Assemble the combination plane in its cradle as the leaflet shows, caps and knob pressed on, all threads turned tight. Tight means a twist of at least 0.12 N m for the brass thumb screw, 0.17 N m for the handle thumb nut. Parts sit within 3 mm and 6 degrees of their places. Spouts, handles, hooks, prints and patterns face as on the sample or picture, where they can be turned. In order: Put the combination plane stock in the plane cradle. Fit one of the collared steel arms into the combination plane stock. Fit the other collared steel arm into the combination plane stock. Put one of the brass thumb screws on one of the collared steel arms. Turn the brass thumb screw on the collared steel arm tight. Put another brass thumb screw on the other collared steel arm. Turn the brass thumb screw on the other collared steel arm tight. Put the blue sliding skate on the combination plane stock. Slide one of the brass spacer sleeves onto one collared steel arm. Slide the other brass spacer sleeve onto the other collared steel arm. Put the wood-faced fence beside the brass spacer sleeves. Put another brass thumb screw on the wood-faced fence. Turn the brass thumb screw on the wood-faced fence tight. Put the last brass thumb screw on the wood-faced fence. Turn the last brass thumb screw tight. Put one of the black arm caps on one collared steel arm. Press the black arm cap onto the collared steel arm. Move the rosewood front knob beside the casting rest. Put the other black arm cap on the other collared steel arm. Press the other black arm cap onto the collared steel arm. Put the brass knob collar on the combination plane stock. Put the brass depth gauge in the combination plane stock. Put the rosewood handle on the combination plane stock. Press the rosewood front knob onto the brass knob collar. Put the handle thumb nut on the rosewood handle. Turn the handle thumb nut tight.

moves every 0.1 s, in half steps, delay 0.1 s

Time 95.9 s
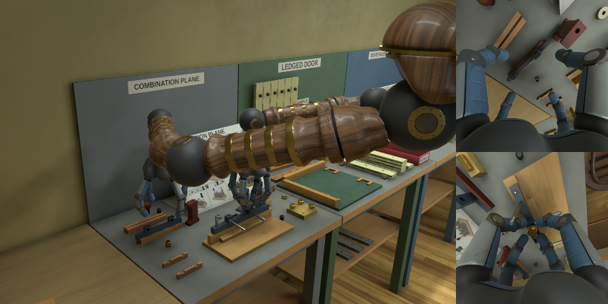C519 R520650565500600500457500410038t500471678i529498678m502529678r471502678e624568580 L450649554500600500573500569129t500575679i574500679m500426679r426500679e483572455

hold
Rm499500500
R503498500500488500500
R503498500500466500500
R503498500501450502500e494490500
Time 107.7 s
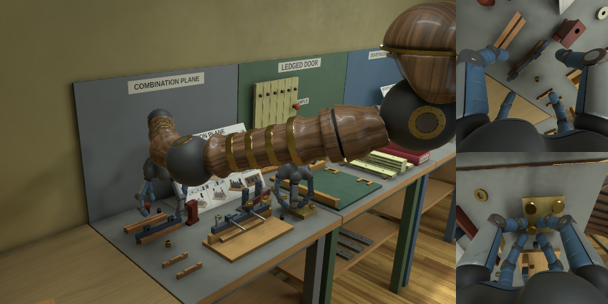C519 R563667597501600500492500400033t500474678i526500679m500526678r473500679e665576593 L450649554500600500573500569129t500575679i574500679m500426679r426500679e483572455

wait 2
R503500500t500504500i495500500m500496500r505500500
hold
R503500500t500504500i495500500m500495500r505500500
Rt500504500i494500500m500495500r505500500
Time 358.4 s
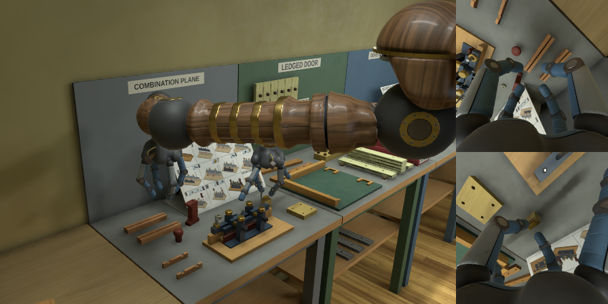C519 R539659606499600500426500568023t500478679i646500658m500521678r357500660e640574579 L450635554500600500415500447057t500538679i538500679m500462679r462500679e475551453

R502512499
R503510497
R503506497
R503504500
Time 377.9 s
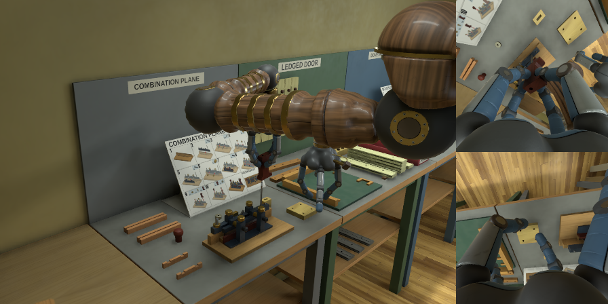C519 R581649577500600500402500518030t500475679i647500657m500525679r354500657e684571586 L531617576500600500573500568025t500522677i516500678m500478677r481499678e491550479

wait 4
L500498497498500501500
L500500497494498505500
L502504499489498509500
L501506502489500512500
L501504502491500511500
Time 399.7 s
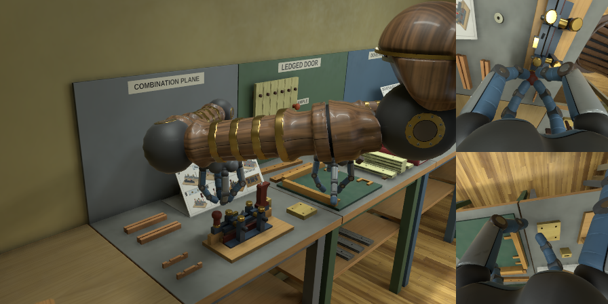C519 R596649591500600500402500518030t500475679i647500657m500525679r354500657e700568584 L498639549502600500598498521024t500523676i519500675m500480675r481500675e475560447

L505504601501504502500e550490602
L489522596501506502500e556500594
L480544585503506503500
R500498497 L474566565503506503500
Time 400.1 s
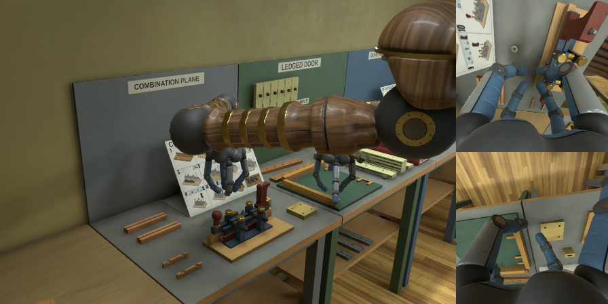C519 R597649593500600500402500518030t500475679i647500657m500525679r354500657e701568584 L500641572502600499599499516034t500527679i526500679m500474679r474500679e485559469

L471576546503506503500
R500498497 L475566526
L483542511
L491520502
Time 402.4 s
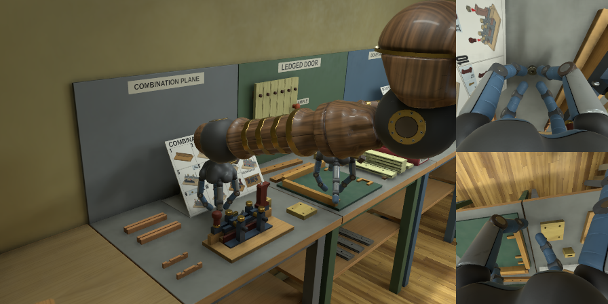C519 R597649593500600500402500518030t500475679i647500657m500525679r354500657e701568584 L493666584500600500599500513034t500527679i527500679m500474679r474500679e500570482

L502526496
L502518496
L500508497
hold
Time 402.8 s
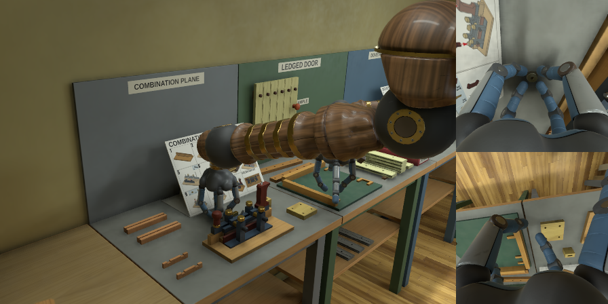C519 R597649593500600500402500518030t500475679i647500657m500525679r354500657e701568584 L494672584500600500599500513034t500527679i527500679m500474679r474500679e502573483

hold
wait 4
L499500496t500495500i495500500m500504500r504500500
L499502496
Lt500495500i495500500m500505500r505500500
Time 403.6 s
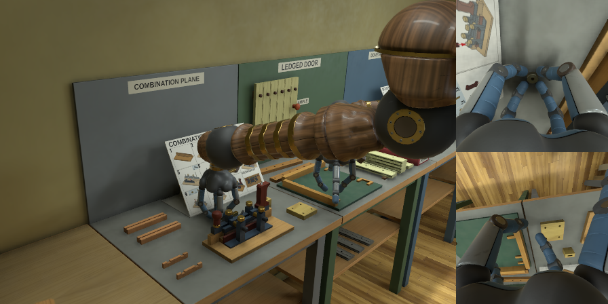C519 R597649593500600500402500518030t500475679i647500657m500525679r354500657e701568584 L493673585500600500599500513030t500525679i525500679m500475679r475500679e502574483

L502502496t500495500i495500500m500505500r505500500
Lt500495500i495500500m500505500r505500500
Lt500495500i495500500m500505500r502500500
Lt500498498i496500498m500504498r504500498
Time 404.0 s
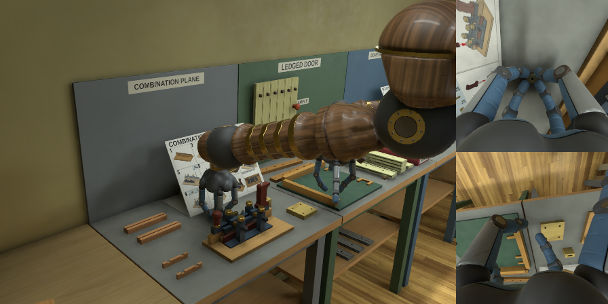C519 R597649593500600500402500518030t500475679i647500657m500525679r354500657e701568584 L493672585500600500599500513022t500520680i520500680m500479680r479500679e502574483

L500502494t500494496i491500495m500509495r509500495
L504490492t500490494i486500492m500514492r515500492e500492506
L507470489i485500492m500514492r515500492
L514442483
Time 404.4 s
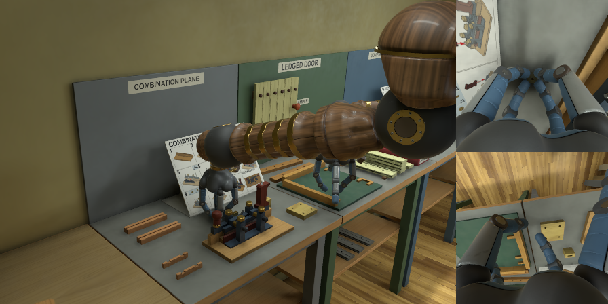C519 R597649593500600500402500518030t500475679i647500657m500525679r354500657e701568584 L494671584500600500599500513019t500519679i519500679m500481679r480500679e501573483

L525422471
L530412464e461464470
L529408463i486501492e464458473
L530408464e471460478
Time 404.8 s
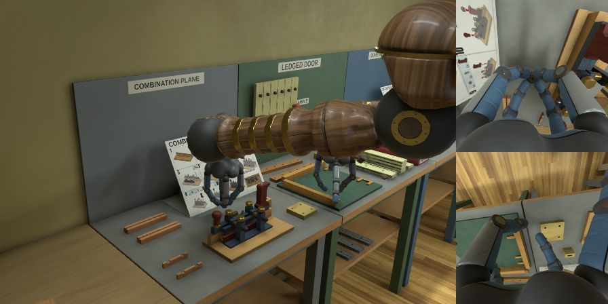C519 R597649593500600500402500518030t500475679i647500657m500525679r354500657e701568584 L498657579500600501599500513019t500519679i519500679m500481678r480500679e492566475

L531410466e476462481
L534408466e480460486
L539412469
L551430480
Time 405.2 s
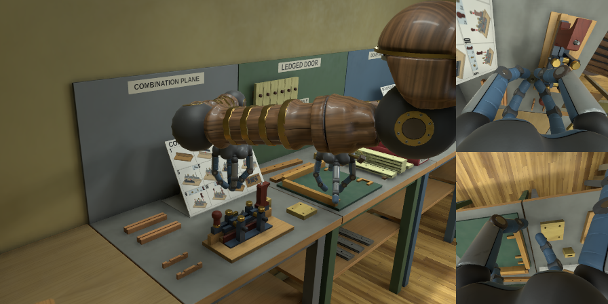C519 R597649593500600500402500518030t500475679i647500657m500525679r354500657e701568584 L506635571500600501599500513019t500519679i518500679m500481678r480500679e485557468

L564452492
L578474512e524490537
L586492524e537494555
L573506524
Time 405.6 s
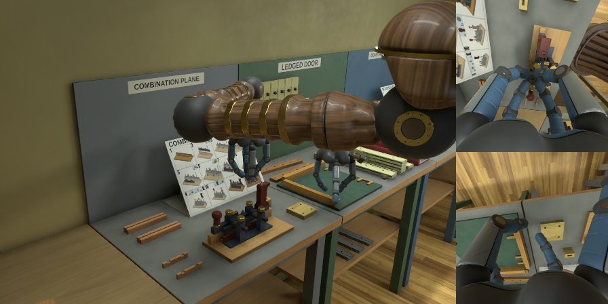C519 R597649593500600500402500518030t500475679i647500657m500525679r354500657e701568584 L521626572500600501599500513019t500519679i518500679m500481678r480500679e486553471

L550514518
L523514509
L507512499
L499508496
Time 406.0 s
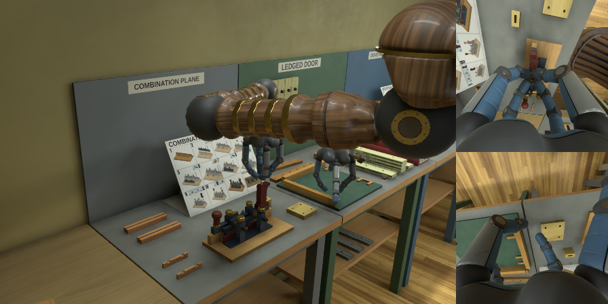C519 R597649593500600500402500518030t500475679i647500657m500525679r354500657e701568584 L531629576500600500599500513019t500519679i518500679m500481678r480500679e491554478

hold
L500498497
hold
hold
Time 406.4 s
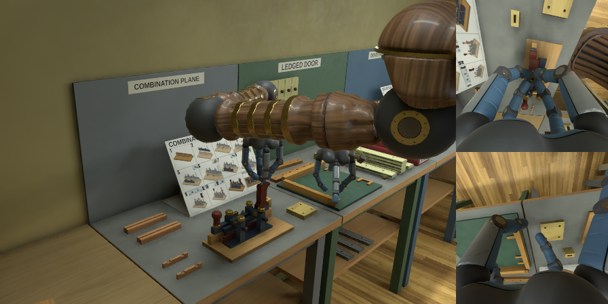C519 R597649593500600500402500518030t500475679i647500657m500525679r354500657e701568584 L531630575500600500599500513019t500519679i518500679m500481678r480500679e491555478

hold
hold
L500504500500502500500
L500508500
L502510499
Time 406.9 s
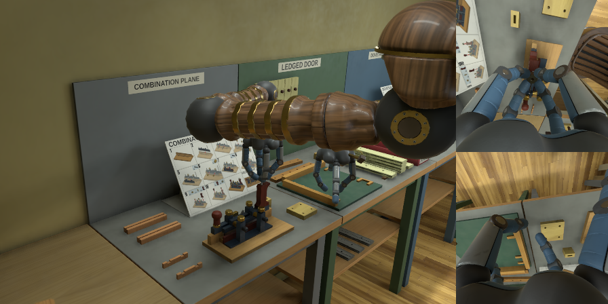C519 R597649593500600500402500518030t500475679i647500657m500525679r354500657e701568584 L531630576500600500599500512019t500519679i518500679m500481678r480500679e492555478

L500508497
L500506497
L500504497
L500502497
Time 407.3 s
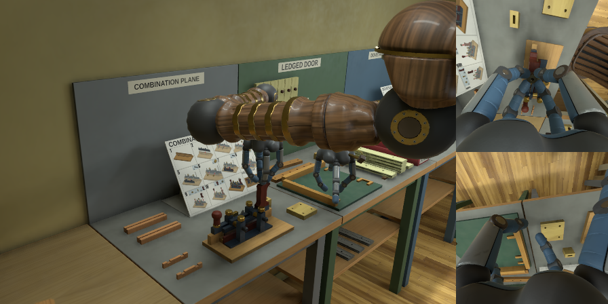C519 R597649593500600500402500518030t500475679i647500657m500525679r354500657e701568584 L531633576500600500599500512019t500519679i518500679m500481678r480500679e492557478

hold
hold
L500500497
L500502497500504500500
L500502497500520500500e505494509
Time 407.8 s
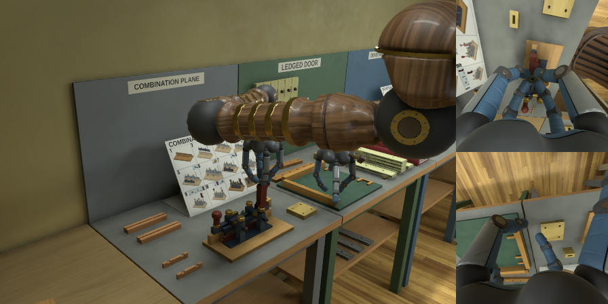C519 R597649593500600500402500518030t500475679i647500657m500525679r354500657e701568584 L531633576500600500599500512019t500519679i518500679m500481678r480500679e492557478

L500500497501538502500
L500500497501546502500
L499500496500544500500
L499500496500528500500
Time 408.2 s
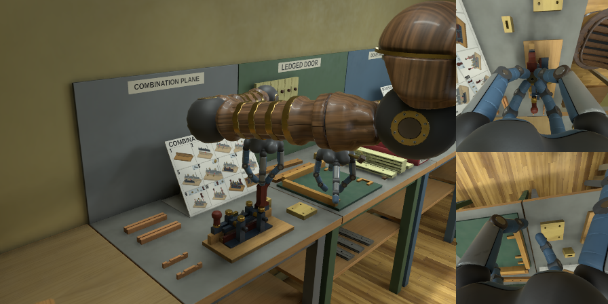C519 R597649593500600500402500518030t500475679i647500657m500525679r354500657e701568584 L531634576500600500599500488019t500519679i518500678m499481678r480501679e492556479

hold
hold
L500500497500500500500t500493496i490501495m501510495r511499494
Lt500497498i497500498m500503498r504500498
Lt500501500i501500500m500499500r499500500
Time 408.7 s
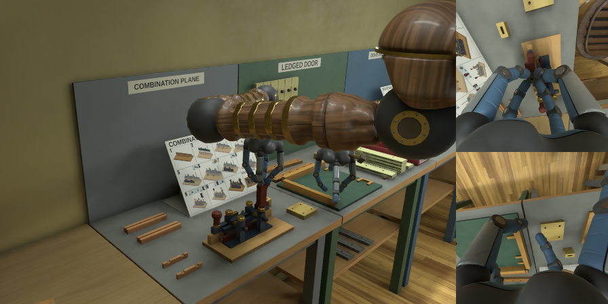C519 R597649593500600500402500518030t500475679i647500657m500525679r354500657e701568584 L531634576500600500597500475019t500519679i518499678m499481678r480500679e492556479

Lt500501500i501500500m500499500r499500500
Lt500502500i502500500m500499500r498500500
Lt500502500i502500500m500498500r498500500
Lt500506500i507500500m500494500r494500500
Lt500509500i510500500m500490500r492500500
Li508501500m501492500
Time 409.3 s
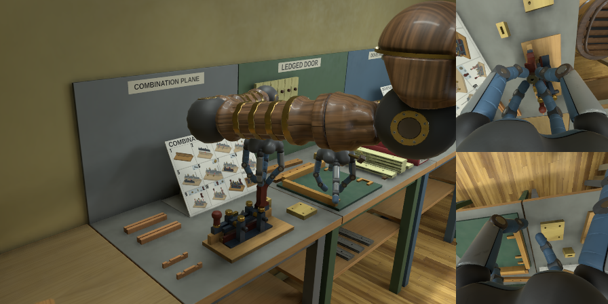C519 R597649593500600500402500518030t500475679i647500657m500525679r354500657e701568584 L531634576500600500597500475027t500523679i522499679m499477679r476500679e492556479

hold
L501498492
L515498469e491498489
L531498453
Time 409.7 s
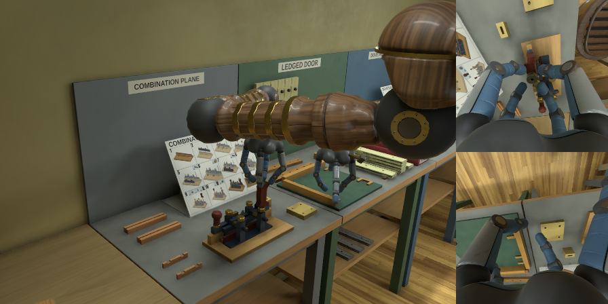C519 R597649593500600500402500518030t500475679i647500657m500525679r354500657e701568584 L531634575500600500597500475042t500531679i530500679m500469679r470500679e492556478

L527498482
L519498526
L516498550
L513498552m505504499
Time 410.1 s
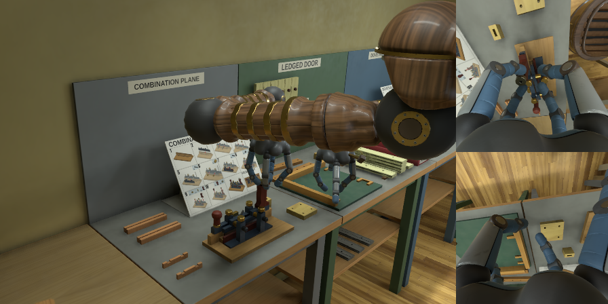C519 R597649592500600500402500518030t500475679i647500657m500525679r354500657e701568584 L536634572499600500597501476046t500531679i530500679m493466679r469500679e492556478

L494500539m510509498
L466500519m507508498e505494506
L451496507m503502500r500499500
L447496503m501499500r501495500
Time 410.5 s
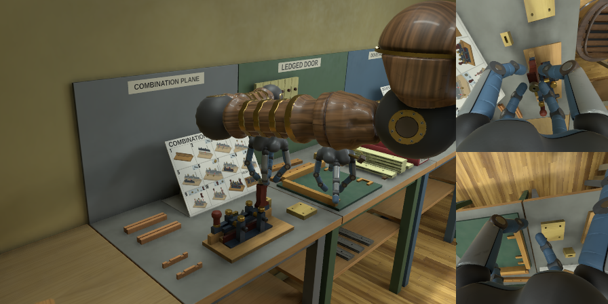C519 R598649593500600500402500518030t500475679i647500657m500525679r354500657e701568584 L535634581500600499597500475041t500531679i530500679m500470678r468506679e496555484

L459500485r505489498
L475500464r509490497
L484500448m499499500r503497499
L486500444t500495498r501500500e470502462
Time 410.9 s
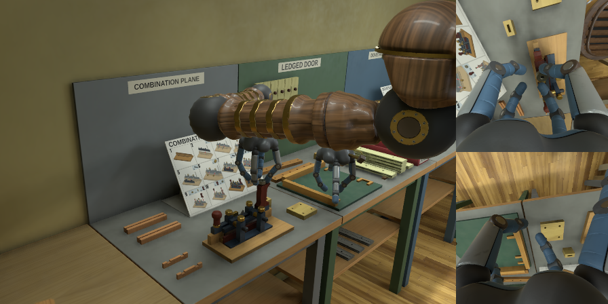C519 R597649593500600500402500518030t500475679i647500657m500525679r354500657e701568584 L527634578500600500597500475046t500535680i530500679m501470679r469499679e492555479

L509498458t500494498e487498485
L535498476t500497499
L551500486t500500501r500501500
L555500490i497505499
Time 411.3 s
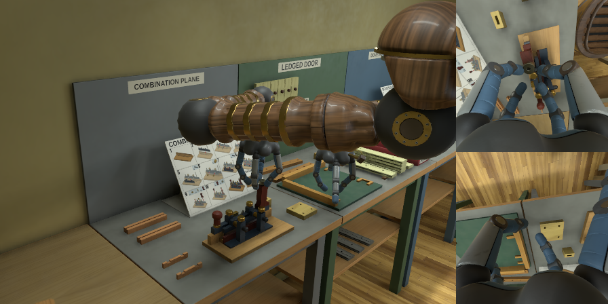C519 R597649592500600500402500518030t500475679i647500657m500525679r354500657e701568584 L528634570499600501597501476041t500529678i533493679m500469679r470499679e488555473

L545500509i493509498
L524500532i491507497
L515498548i498503499m503501500e539494549
L510498549i500502500
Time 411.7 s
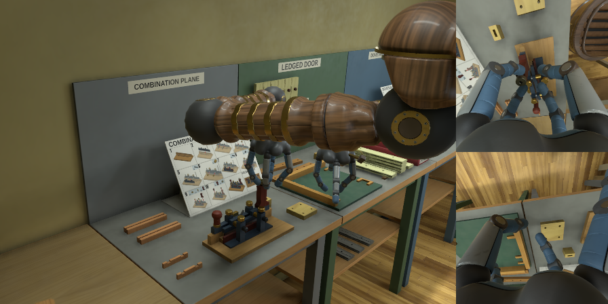C519 R597649593500600500402500518030t500475679i647500657m500525679r354500657e701568584 L536634573499600500597501476046t500530679i530499678m492466679r470500679e492556478

L491498539i501500501m516508499
L468500522m508508498
L454498510m502503499r500499500
L447498503m498500500r502495500
